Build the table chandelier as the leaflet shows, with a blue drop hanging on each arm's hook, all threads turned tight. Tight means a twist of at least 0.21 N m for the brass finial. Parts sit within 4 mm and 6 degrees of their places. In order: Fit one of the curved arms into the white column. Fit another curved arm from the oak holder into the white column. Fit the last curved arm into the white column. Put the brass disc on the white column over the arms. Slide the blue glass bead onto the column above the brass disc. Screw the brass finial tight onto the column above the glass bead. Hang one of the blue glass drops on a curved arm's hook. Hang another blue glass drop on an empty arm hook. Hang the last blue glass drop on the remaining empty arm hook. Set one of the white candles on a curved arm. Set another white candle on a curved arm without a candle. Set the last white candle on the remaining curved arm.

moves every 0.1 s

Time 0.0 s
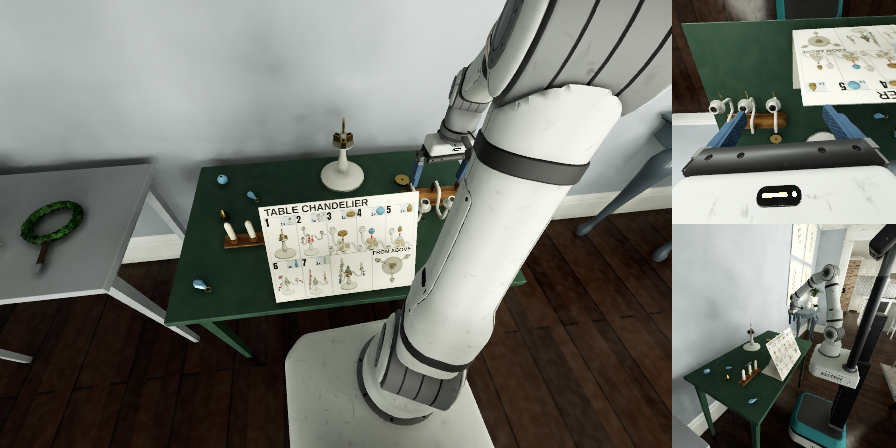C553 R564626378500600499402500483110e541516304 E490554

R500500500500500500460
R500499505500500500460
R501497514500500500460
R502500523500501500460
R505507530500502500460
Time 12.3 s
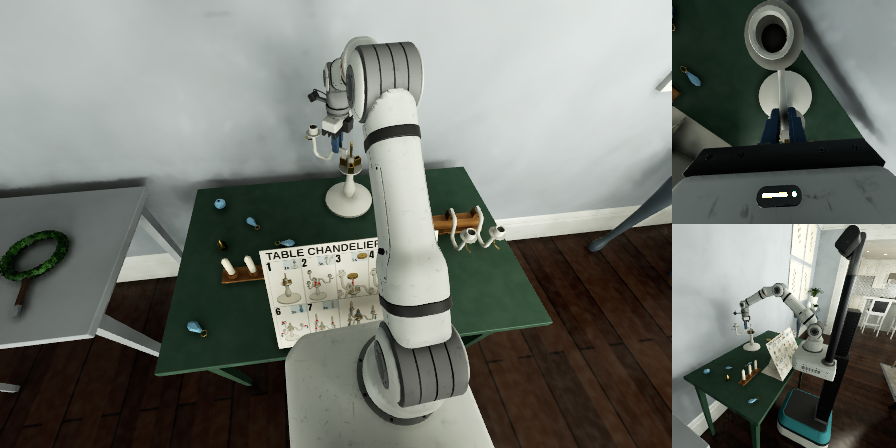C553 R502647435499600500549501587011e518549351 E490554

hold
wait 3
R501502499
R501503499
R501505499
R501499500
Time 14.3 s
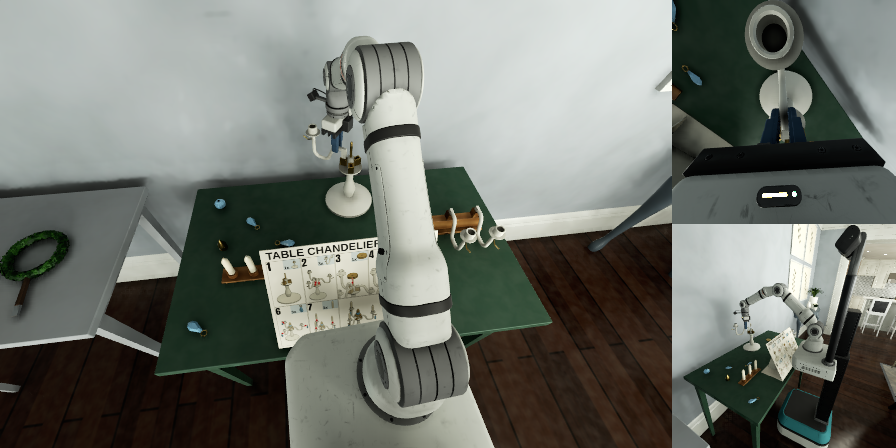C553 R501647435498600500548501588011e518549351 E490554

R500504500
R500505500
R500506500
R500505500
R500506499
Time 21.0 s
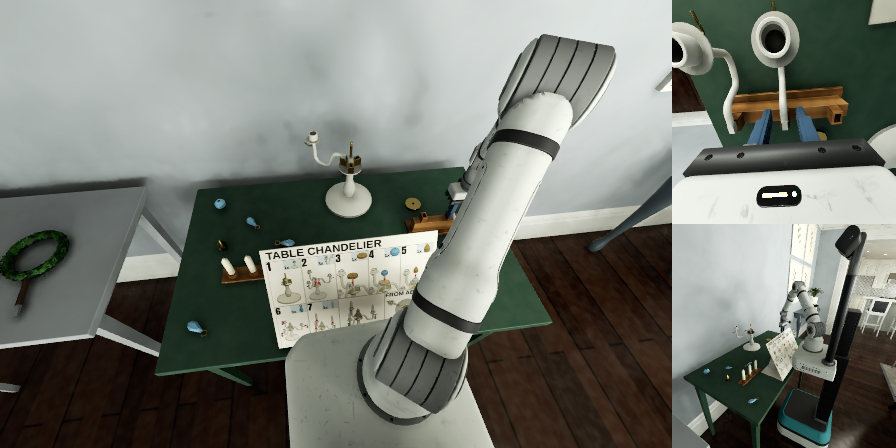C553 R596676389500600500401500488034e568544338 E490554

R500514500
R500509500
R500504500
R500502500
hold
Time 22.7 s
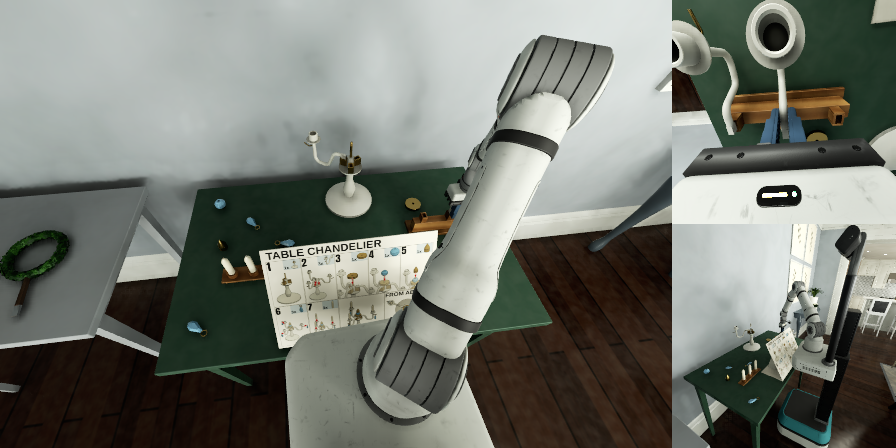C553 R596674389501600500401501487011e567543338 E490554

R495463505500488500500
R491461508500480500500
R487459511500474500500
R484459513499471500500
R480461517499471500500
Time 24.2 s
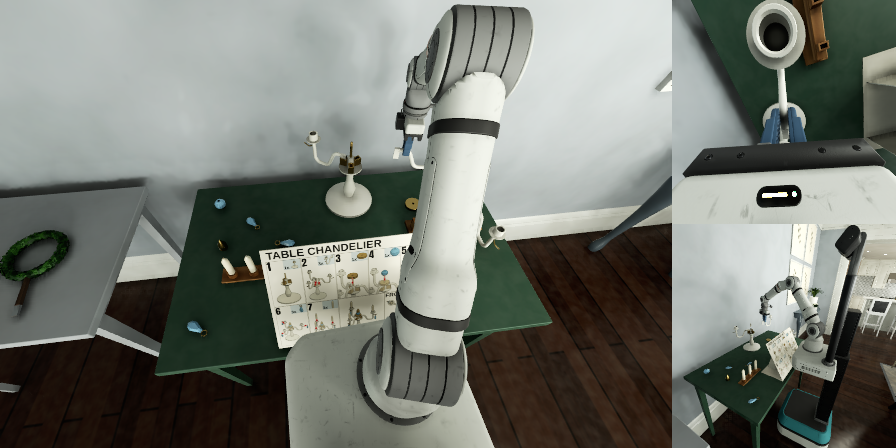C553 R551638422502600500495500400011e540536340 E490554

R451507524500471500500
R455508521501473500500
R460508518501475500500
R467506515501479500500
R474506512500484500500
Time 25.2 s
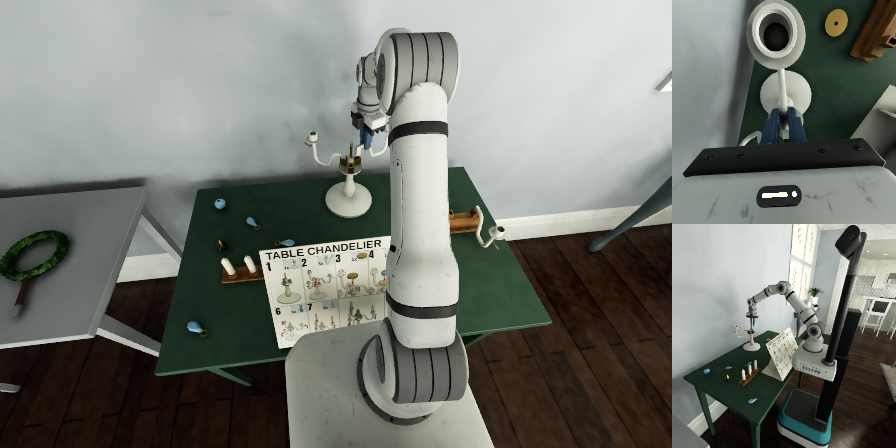C553 R524644435501600502551501414011e528545349 E490554

R499499501
hold
hold
hold
R500500499500500499500
R500501500499499499500
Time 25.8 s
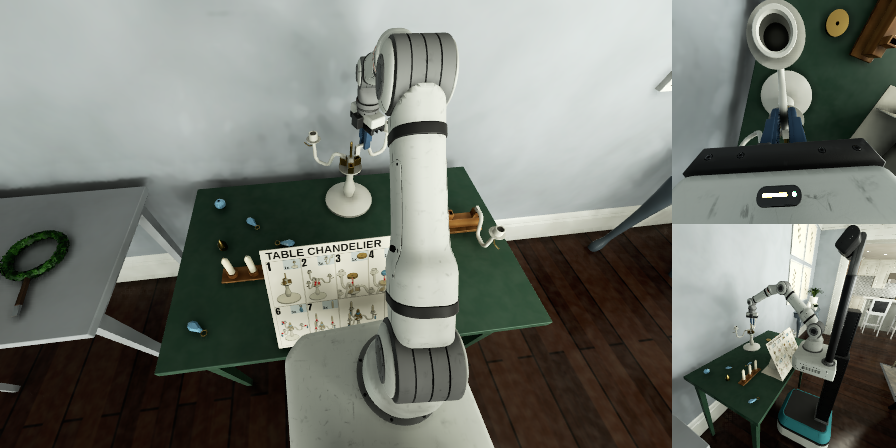C553 R524644435501600502551501414011e528546349 E490554

R499503500498499499500
R500504500497499499500
R500505500497500499500
R500504501
R500504500
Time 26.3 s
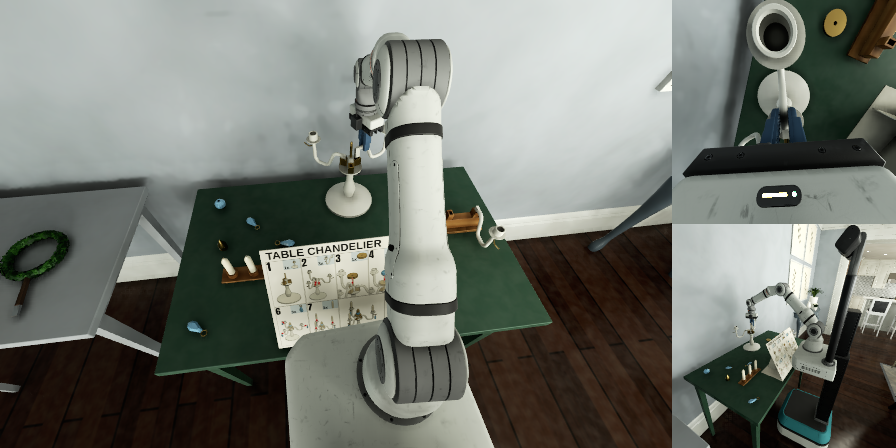C553 R524646435503600498552497415011e527548352 E490554

R500504499
R500504499
R500504500
R500505500
R500505499
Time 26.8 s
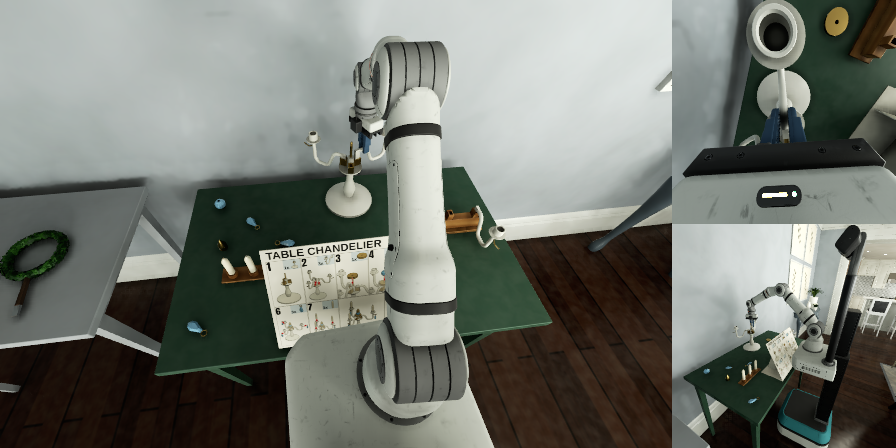C553 R524648435503600498552497415011e527549352 E490554

R500505499
R500505500
R500505500
R500505500
R500505499
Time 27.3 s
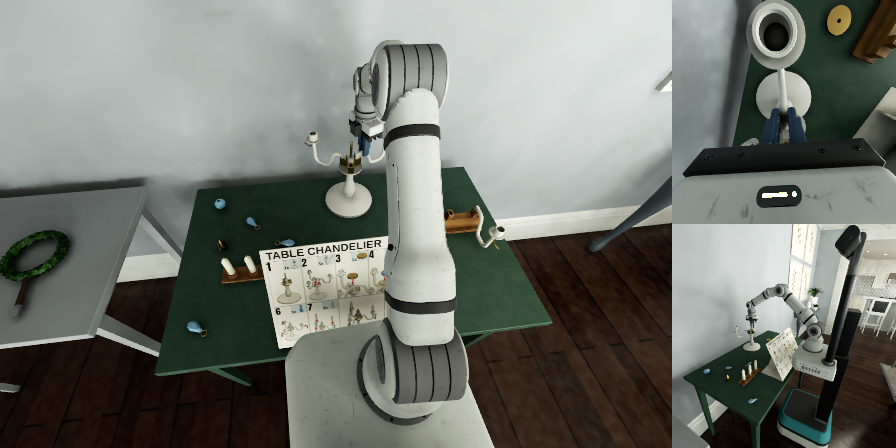C553 R524651435503600498552497415011e527550353 E490554

R500504499
R500504500
hold
R500501500
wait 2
R500500500500500500518
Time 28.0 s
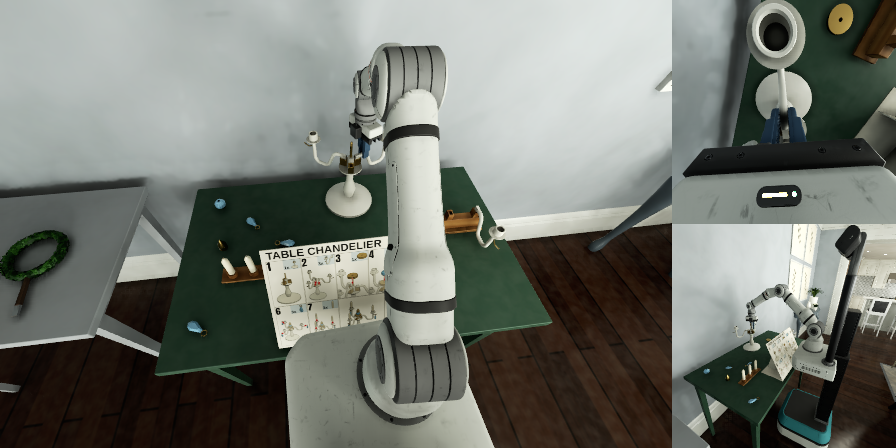C553 R524653435502600498552497415011e527551354 E490554

hold
hold
hold
hold
hold
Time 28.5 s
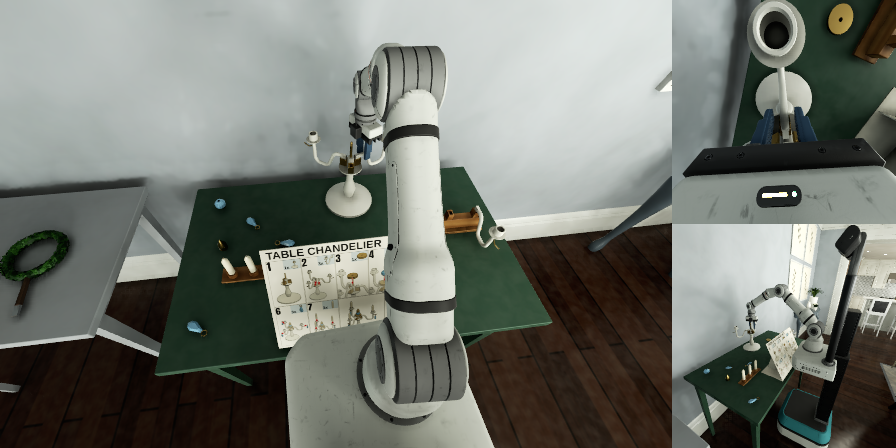C553 R524653435502600498552497415029e527551354 E490554

R500495499
R500486499
R501477499500502500505
R503471497500505500500
R509468493500511500500
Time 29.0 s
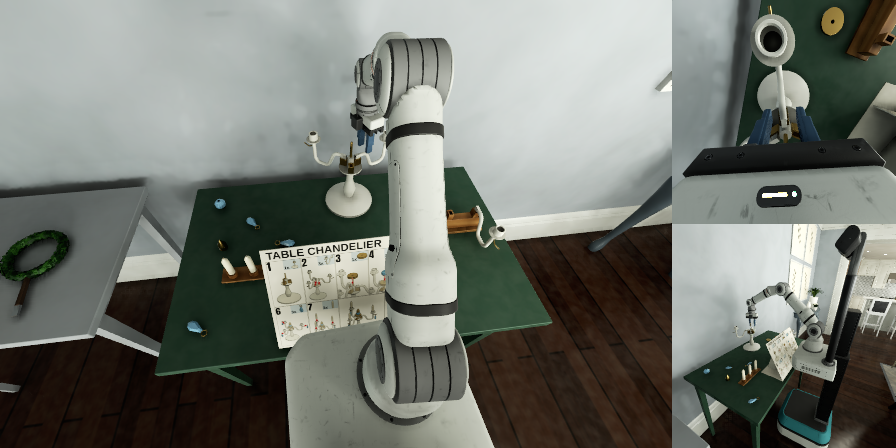C553 R524644434502600498548497412034e528548351 E490554

R517466488500519501500
R525468485500525501500
R532475482500528500500
R539484481500529500500
R546493480500529500500
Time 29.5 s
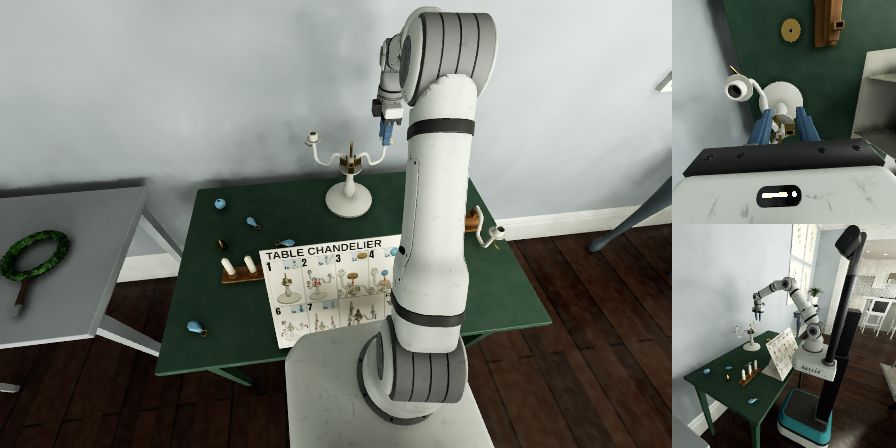C553 R540631426501600498505498400034e534538342 E490554

R552502479501529500500
R555510478501529500500
R557515477500530500500
R558519477500530500500
R558522477500529500500
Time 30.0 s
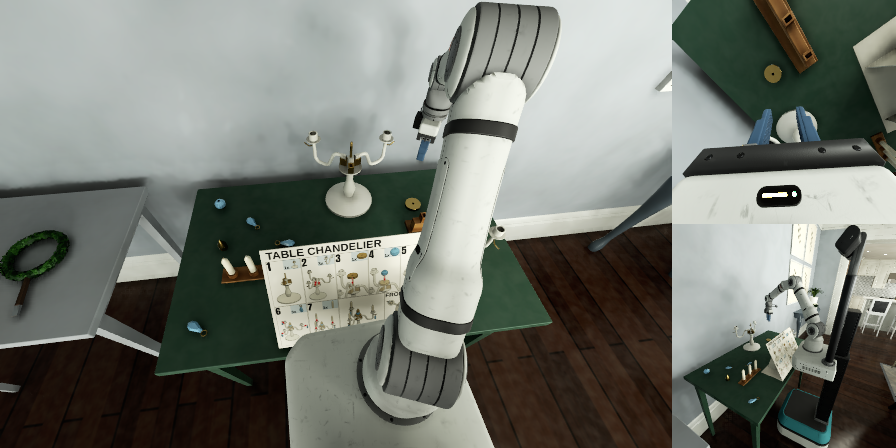C553 R567638415499600499455498411034e546535336 E490554

R557524476500529500500
R556526476500529500500
R554528476500529499500
R552528476501529499500
R551528475501529499500
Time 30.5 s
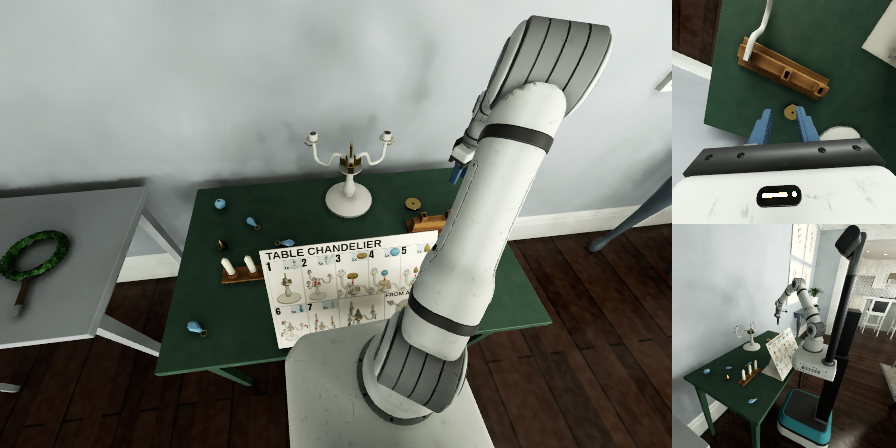C553 R592650404499600499420499441034e561538335 E490554

R549527476500528499500
R545526478500525500500
R538524482500522500500
R532520484500518499500
R524515488500514499500
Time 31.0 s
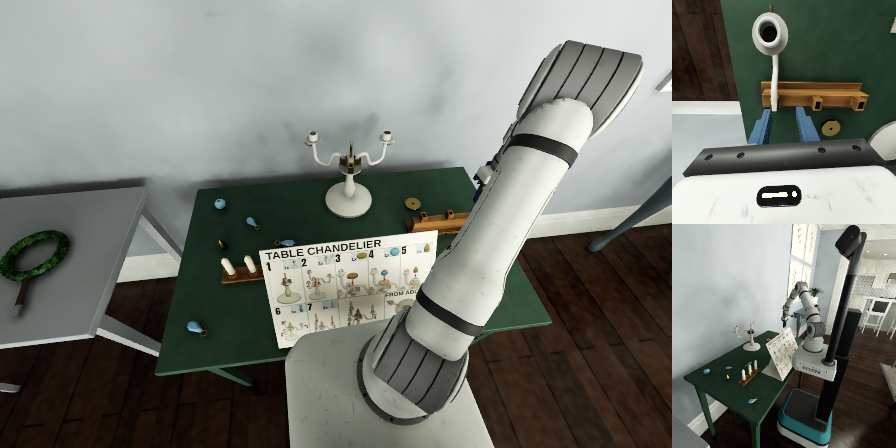C553 R615663393500600500402500481034e573544335 E490554

R515509493500509499500
R509505497500505500500
R505502498500502500500
R503501498
hold
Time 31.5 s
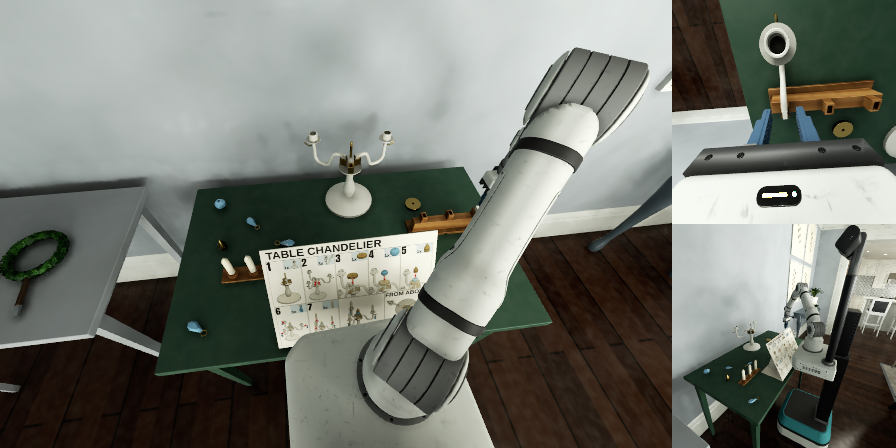C553 R618666391500600500401500488034e577546335 E490554

hold
hold
R500507501
R500516501500501499500
R500524500
R500526500
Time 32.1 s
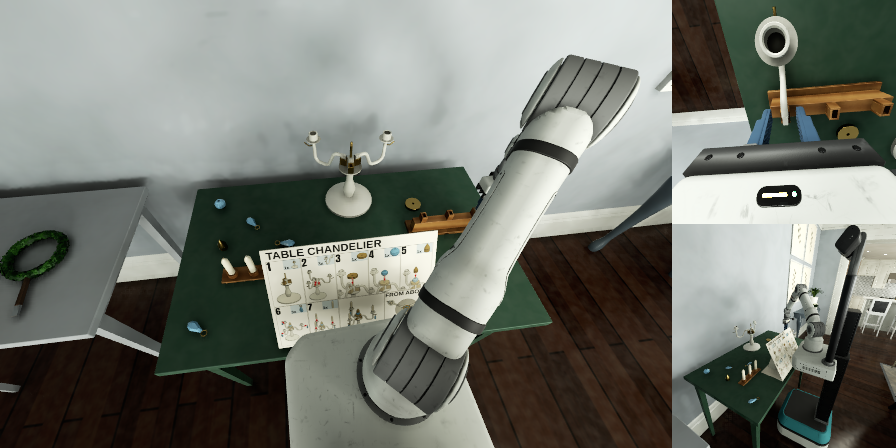C553 R618671392500600500401500489034e578548337 E490554

R500523500
R501519500
R500514500
R500509500
R500505500
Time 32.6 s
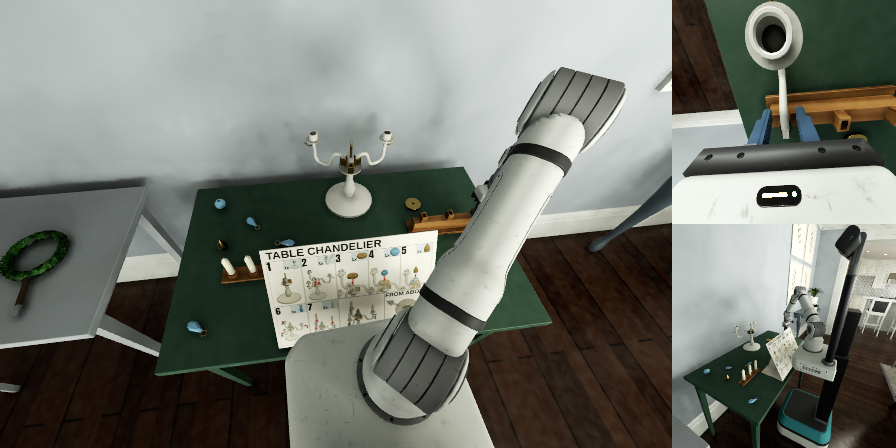C553 R618680392501600500401501489034e580554340 E490554

hold
hold
R500499500500500500466
hold
R500500500
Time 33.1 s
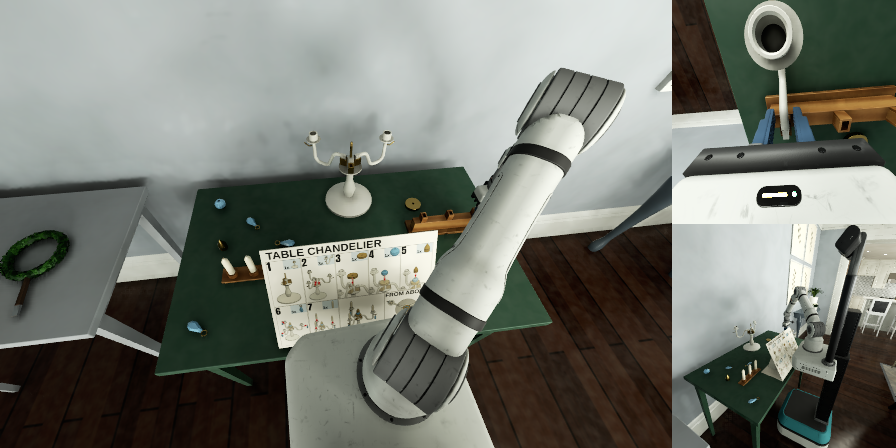C553 R619680392501600500401501489026e580554340 E490554

hold
hold
hold
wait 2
R500490500
R500480500
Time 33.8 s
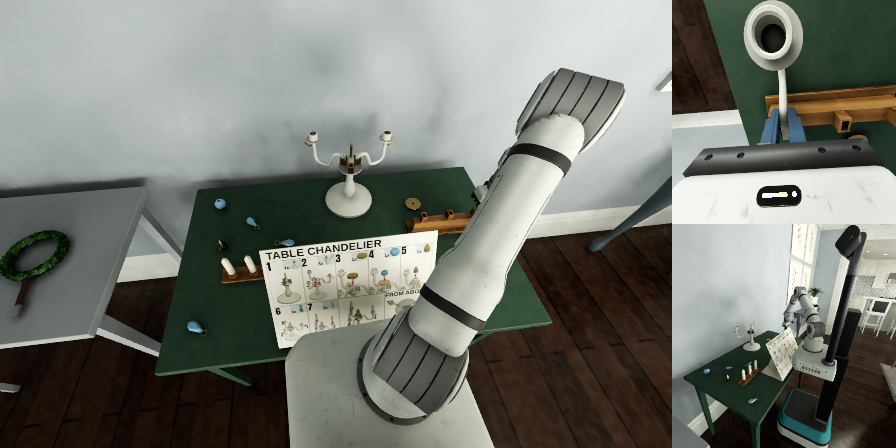C553 R618680392501600500401500489011e580553340 E490554

R499471500
R495467500
R484462503
R470459506500501500500
R455461510
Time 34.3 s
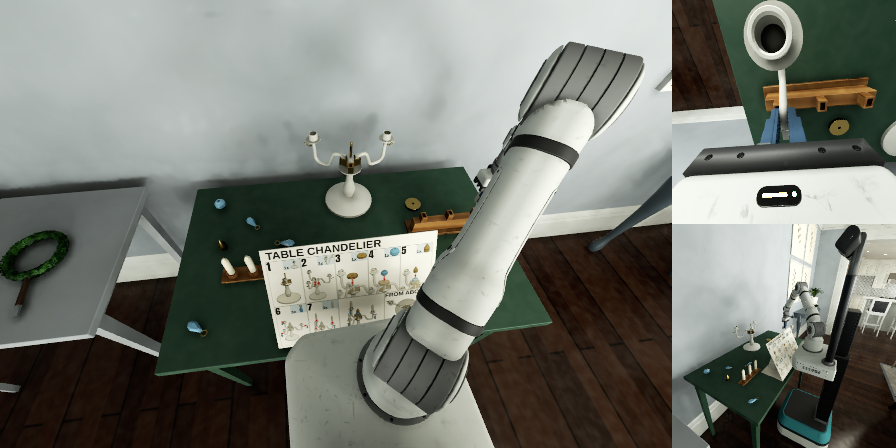C553 R612663393501600500401501489011e573543334 E490554

R446466512499501500500
R440474514499501501500
R437480515499502501500
R436486515
R435489516499502500500
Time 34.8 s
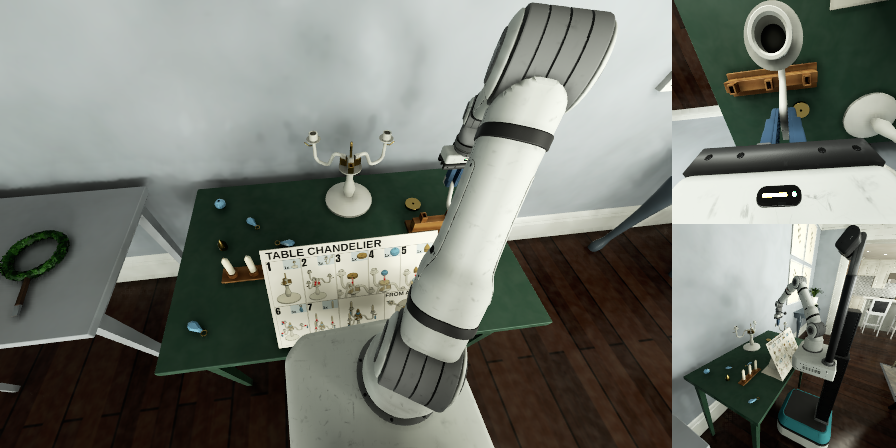C553 R583650400501600499400501492011e555533332 E490554

R434491516
R434492516499502501500
R434493515499502501500
R435493516499503501500
R434493516499503500500
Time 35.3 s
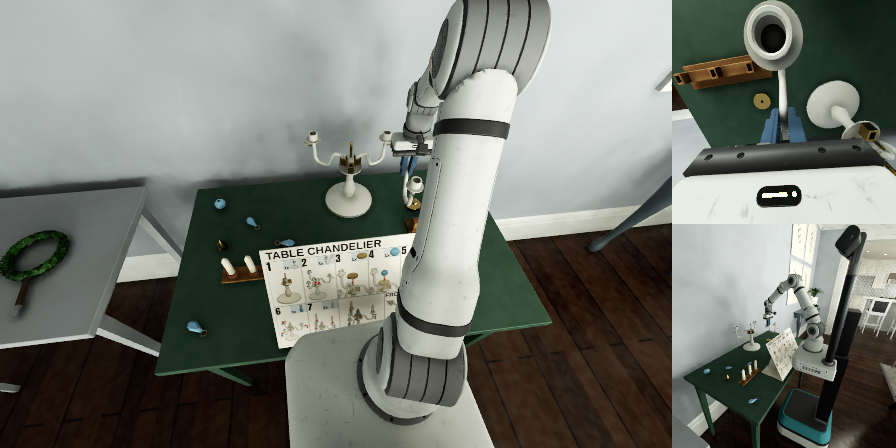C553 R550646408501600497400501496011e540532335 E490554

R435493515
R439494514500502501500
R445495512
R455497510
R464498508
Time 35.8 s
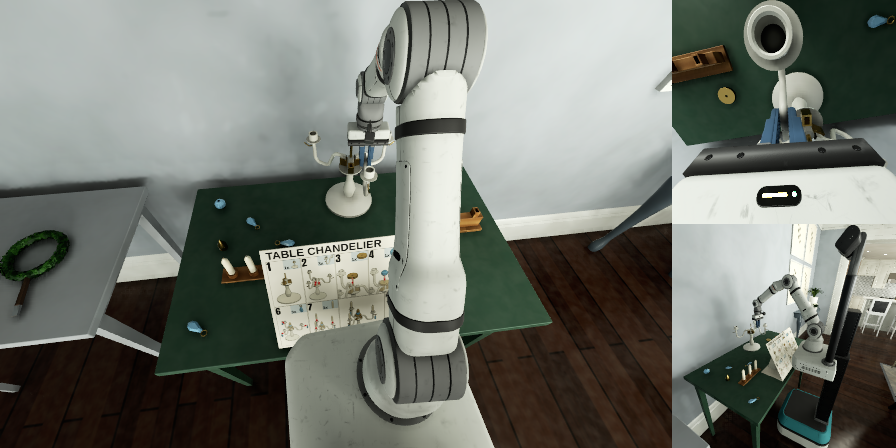C553 R521644414501600497400501499011e527534338 E490554

R476499505
R486499503
R493499501499500500500
R496499501
hold
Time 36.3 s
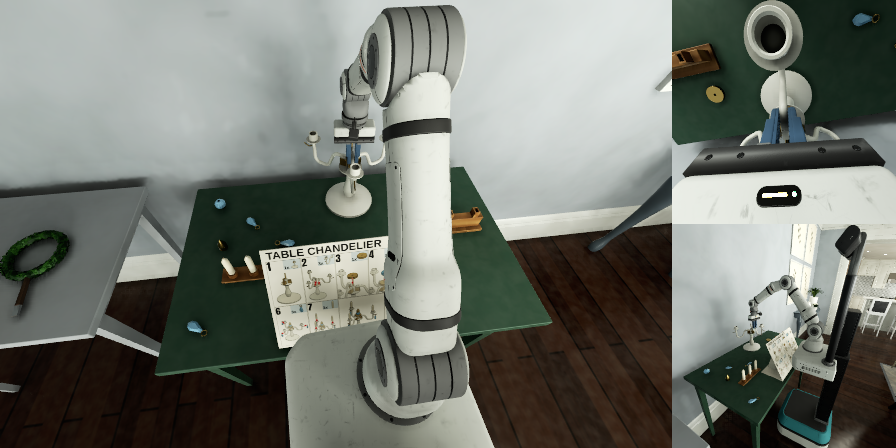C553 R513643416501600496400501499011e523536339 E490554

R499500500
hold
hold
R500499500
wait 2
R500500500
R500502499501500500500
R501503499
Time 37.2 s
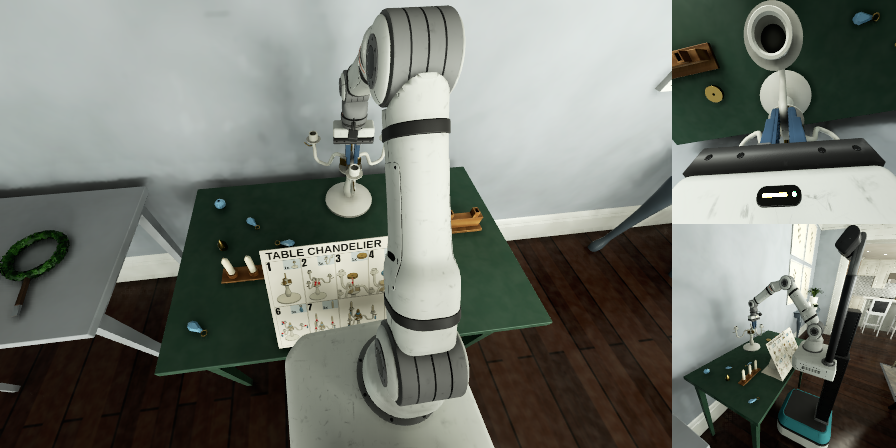C553 R513644416501600497400501499011e523536339 E490554

R501504498501500500500
R501505498
R500505499
R500504500
R500504500
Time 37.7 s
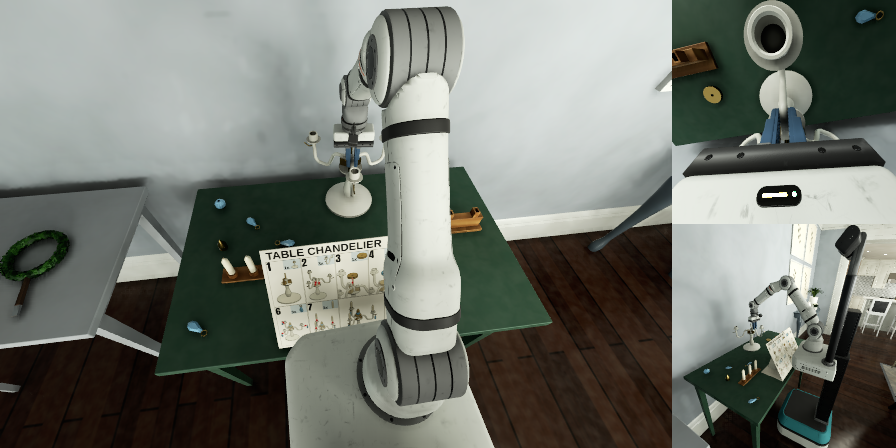C553 R513647416501600498400501499011e523536340 E490554

R500504500
R500505500
R500505500
R500505500
R500505500
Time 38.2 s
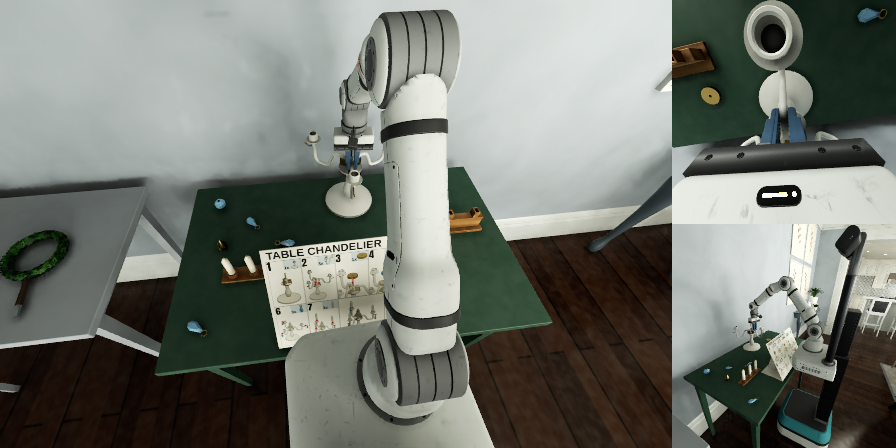C553 R513649416501600498400501499011e523537341 E490554

R500506500
R500506500
R500505500
R500504500
R500504500
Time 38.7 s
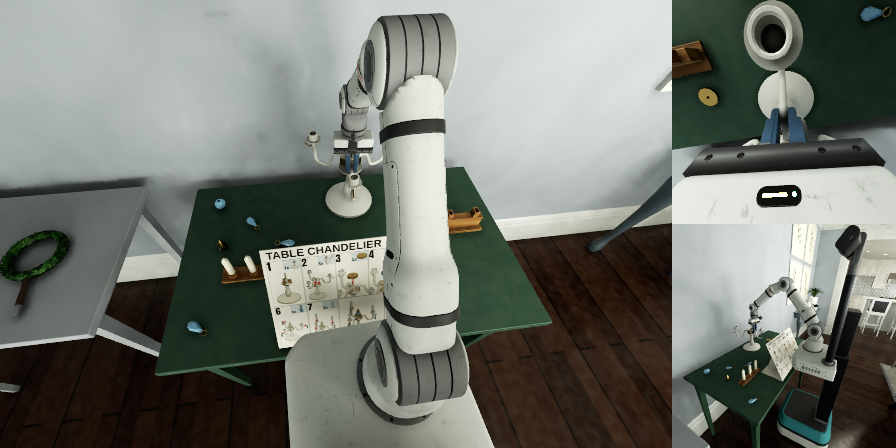C553 R513652416501600498400501499011e523538342 E490554

R500503500
R500502500
hold
hold
R500500500501500500518
hold
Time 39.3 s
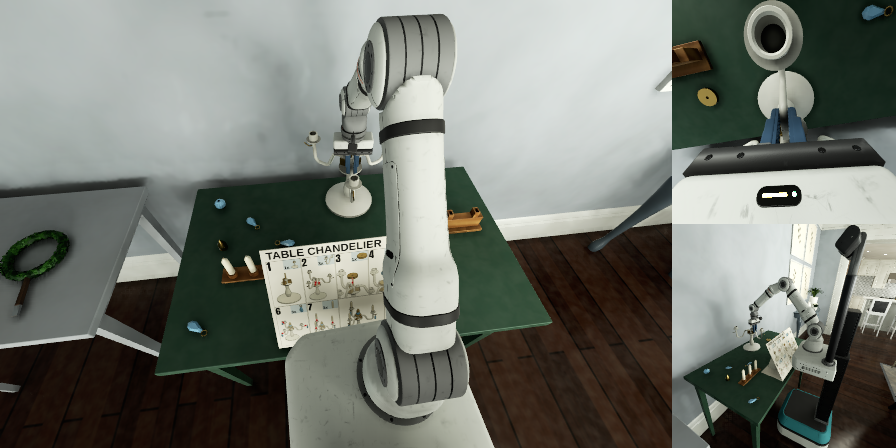C553 R513653416501600499400501499011e523539342 E490554

hold
hold
hold
hold
R500499500
R500491500
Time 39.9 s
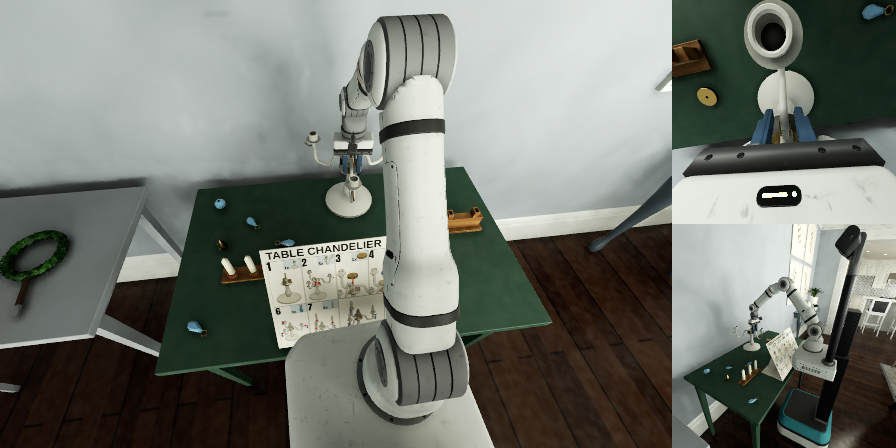C553 R513653416501600499400501499029e523539342 E490554

R501482499500500500540
R504474498500500500540
R510473497500500500540
R524474496500501500536
R538477494
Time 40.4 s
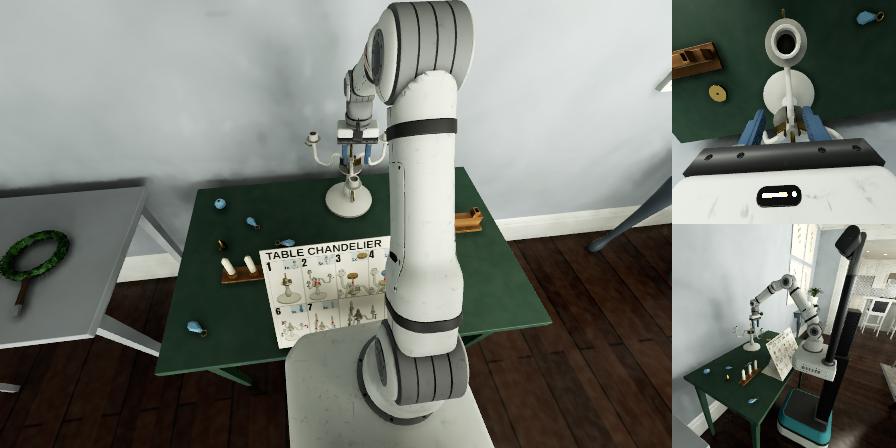C553 R518642415501600499400501499058e526534337 E490554

R548488495500502500500
R552501497500503500500
R554519502500504499500
R554532505500504499500
R551543507500505500500
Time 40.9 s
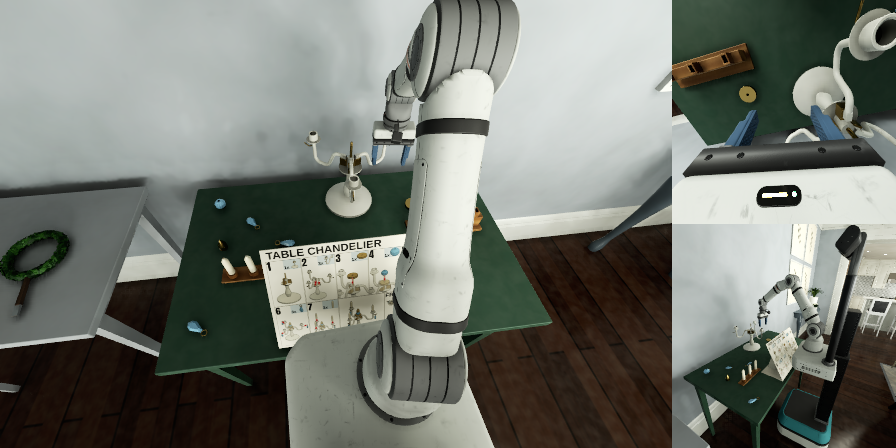C553 R543645415501600499400501505076e537534338 E490554

R546549508500507500500
R541554508501509500500
R537555508501509500500
R534553507501510500500
R530549507501511499500
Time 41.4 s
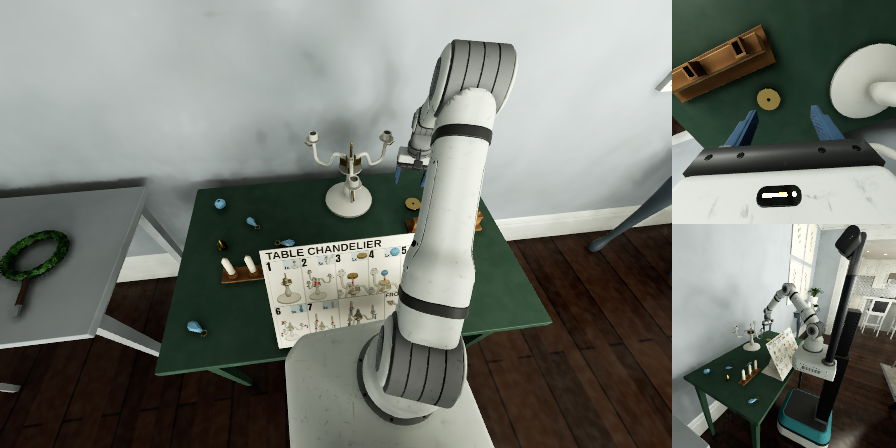C553 R564671418500600499402500519076e549550351 E490554

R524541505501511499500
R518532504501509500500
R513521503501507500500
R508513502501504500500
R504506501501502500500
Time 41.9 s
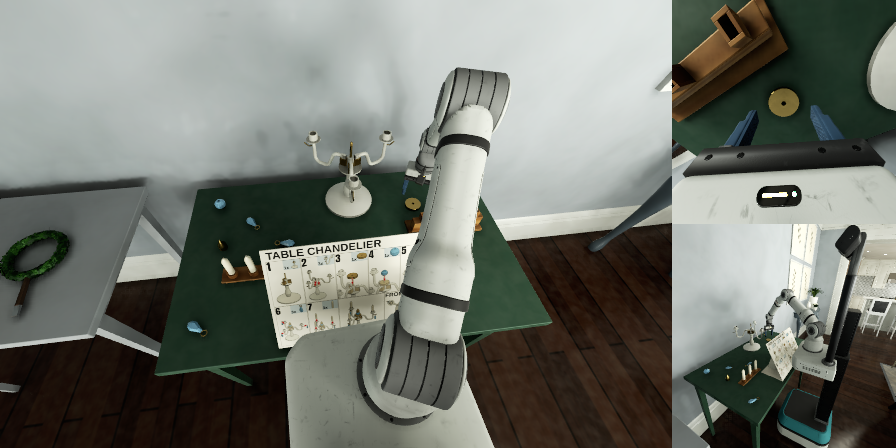C553 R572686420500600500405500533076e555561357 E490554

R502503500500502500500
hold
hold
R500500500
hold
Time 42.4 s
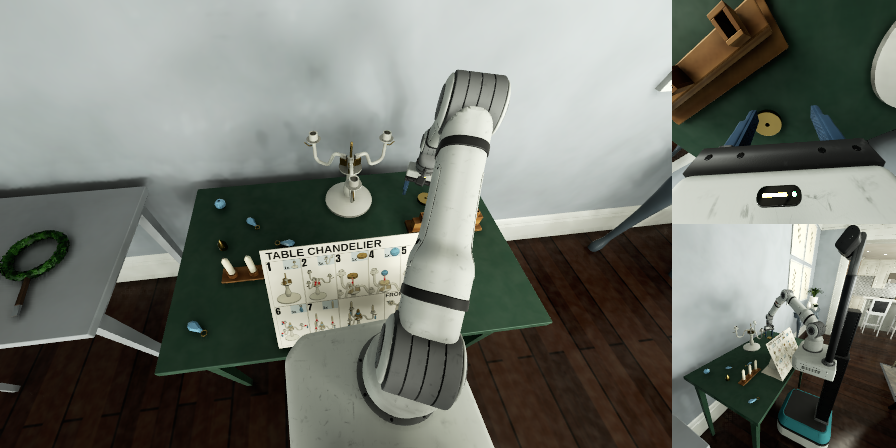C553 R573687420500600500406500534076e555562358 E490554

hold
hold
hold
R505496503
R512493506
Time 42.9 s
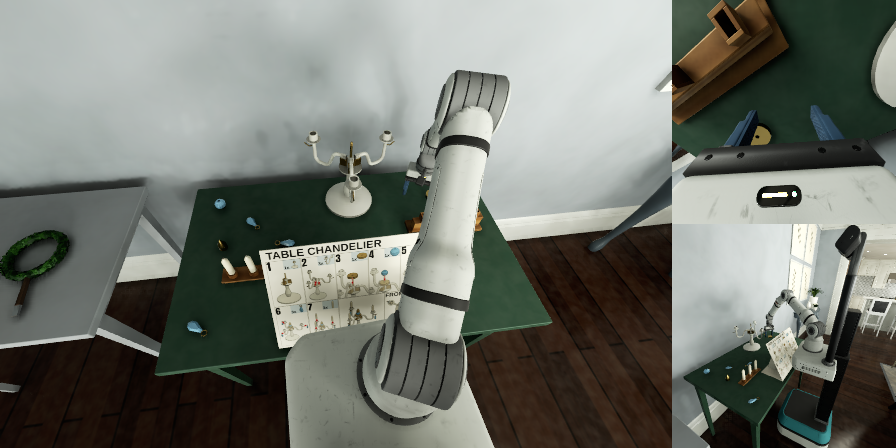C553 R573687421500600500406500534076e556562358 E490554

R521493511
R525496513
R524501514
R520505512500499499500
R513507508
